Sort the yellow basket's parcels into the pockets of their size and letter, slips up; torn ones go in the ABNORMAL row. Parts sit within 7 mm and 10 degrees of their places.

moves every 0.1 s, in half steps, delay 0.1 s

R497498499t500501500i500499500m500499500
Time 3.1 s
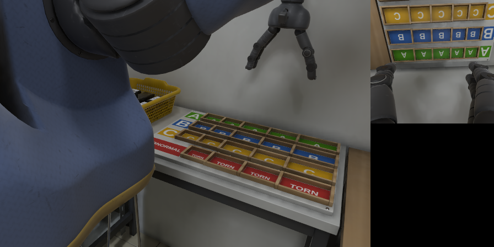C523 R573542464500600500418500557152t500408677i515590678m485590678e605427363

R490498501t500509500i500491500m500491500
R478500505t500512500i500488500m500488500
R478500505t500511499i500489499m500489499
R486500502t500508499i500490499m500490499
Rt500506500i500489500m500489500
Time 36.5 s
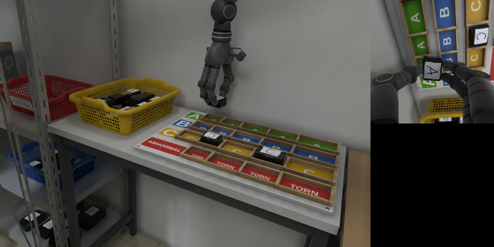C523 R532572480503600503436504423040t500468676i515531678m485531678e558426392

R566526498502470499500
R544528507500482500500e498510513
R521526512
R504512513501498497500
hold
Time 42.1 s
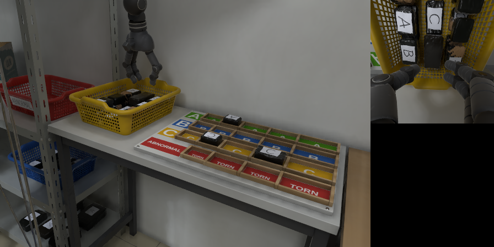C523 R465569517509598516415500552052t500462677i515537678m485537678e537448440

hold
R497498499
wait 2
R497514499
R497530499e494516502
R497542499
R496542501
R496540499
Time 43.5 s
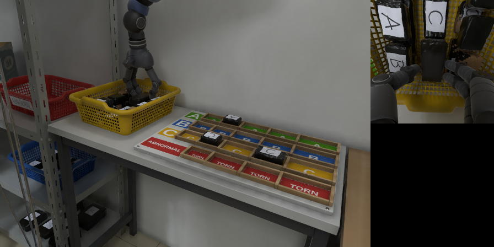C523 R465583517510598515415500552051t500462677i515536678m485536678e534457441

R497500499t500502499i500499499m500499499
Rt500504498i500497498m500498498
hold
hold
R497480499t500504499
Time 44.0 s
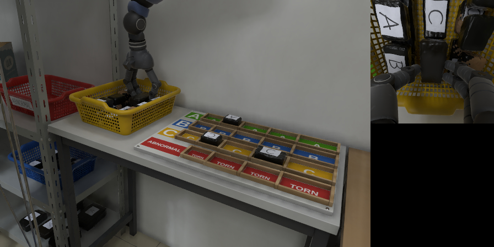C523 R465584517510598515415500552048t500464677i515534678m485535678e534458440

R497458499
R497430499500494500500e515456495
R499412490496488501500e520442491
R507414462487484506500e528438476
R515430428476486512500e534440462
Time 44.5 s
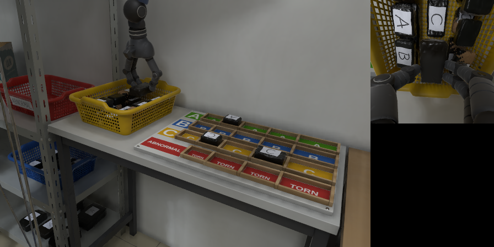C523 R465572516509598515413500549048t500464677i515534678m485535678e537450440

R521456405469492516500e532432463
R524478396464498518500e524442469
R523490394462502518500e521442473
R523494394462504518500e518460471
R523494394462504518500e516466472
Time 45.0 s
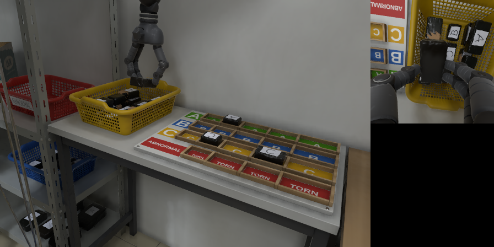C523 R470562492495599490410500543048t500464677i515534678m485535678e544434431

R524498390462504518500e514470477
R525502392464504518500e513484475
R524506390462504518500
R526510389462504518500
R523514392462504518500e505512488
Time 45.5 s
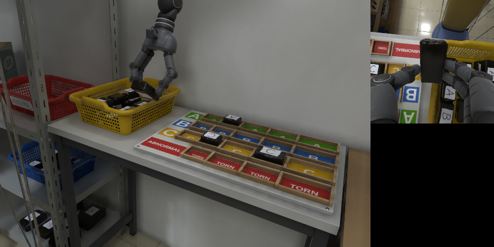C523 R477563464479589461411499546048t500464677i515534678m485535678e549428423

R523520399462504518500e496502508
R520528410464502520500e492520515
R514546433464502520500e480550536
R509564455466502517500
R504568480469500514500e449572585
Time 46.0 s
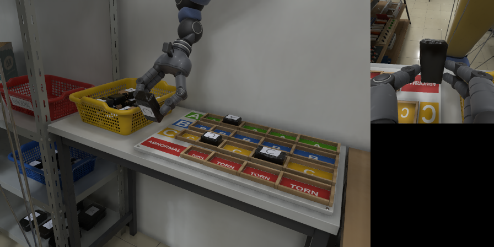C523 R482569439463568436413499549048t500464677i515534678m485535678e548434423

R500564494476498512500e443556591
R498548501487498506500e454536573
R497534499
R497516497499500498500
R497504497
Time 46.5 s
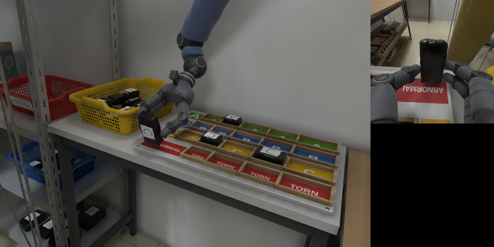C523 R483584436458552426413499549048t500464677i515534678m485535678e538447440

hold
hold
hold
hold
hold
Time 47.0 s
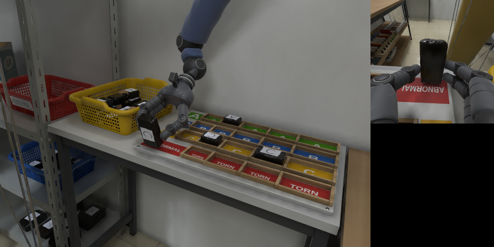C523 R483585436458552426413500549048t500464677i515534678m485535678e537448440

R496496501
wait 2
R498498501
hold
R497500499
R499502496t500504499i500497500m500498500
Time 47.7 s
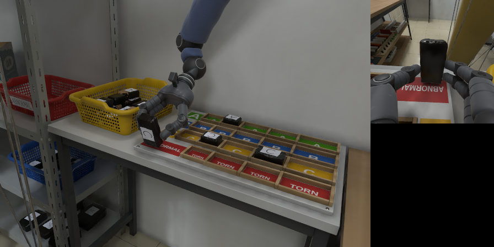C523 R483585437458552426413500549048t500464677i515534678m485535678e537448440

R499504496
R497506499i500497499
R497508499t500503499
R497498499
R497494499
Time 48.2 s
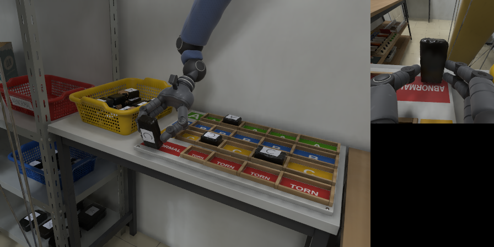C523 R483587436458552425413500549048t500464676i515535678m485535678e537449440

hold
hold
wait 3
R499500504
R500502508
R503504510
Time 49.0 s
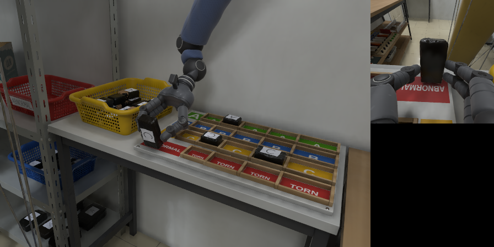C523 R483586437458552426413500549049t500464676i515535678m485535678e537449440

R503504510
R503506510
R502506508t500502500i500498500
Rt500501500i500499500m500499500
Rt500499500i500501500m500501500
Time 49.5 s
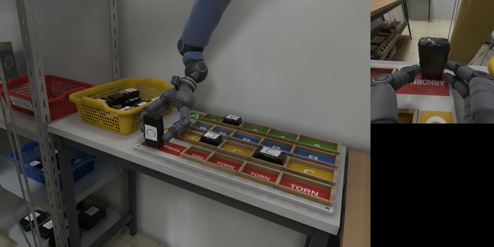C523 R484588439458552425413500549049t500463676i515535678m485535678e535450443

R497498499t500498500i500502500m500502500
Rt500497500i500504500m500504500
Rt500496500i500504500m500505500
Ri500504500
hold
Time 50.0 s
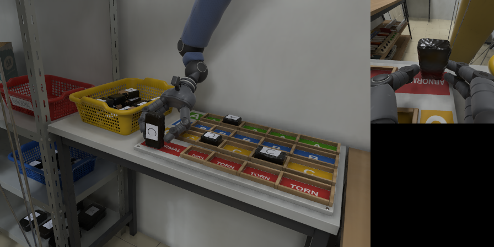C523 R484588439458552426413500549056t500460677i515538678m485539678e535450443

hold
hold
hold
hold
hold
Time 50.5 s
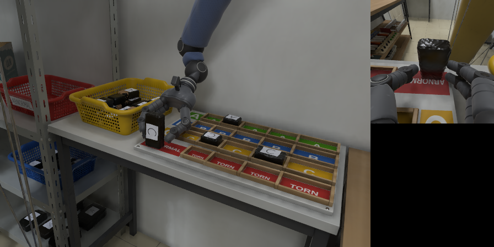C523 R484588439458552426413500549059t500458677i515540678m485541678e535450443

hold
hold
R499496496506500498500t500495500i500505500m500504500
R497494497511500494500
R496492495520500490500
R494490494527500485500
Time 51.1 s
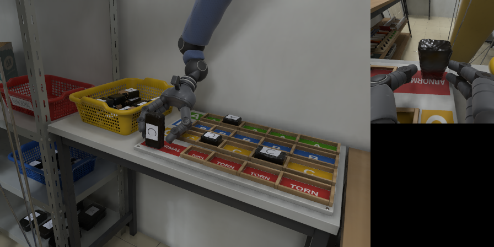C523 R484588439459555427413499549066t500455677i515544678m485543678e537449440

R494488494532500482500
R494488494534500481500e549480403
R494488494534500481500e545488398
R496488493534502481500e539488404
R492490496534502481500e534498401
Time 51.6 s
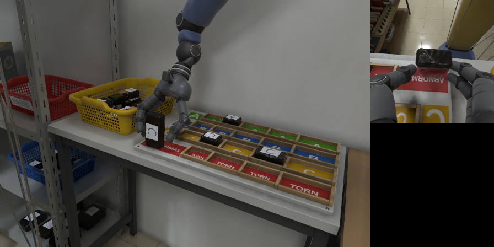C523 R484587438470578445412500548068t500454676i515545678m485544678e549441419

R494490494534500481500e530504401
R493490492534500481500e524506404
R493492492534500481500e521518399
R493494490534500481500
R493494490534500481500
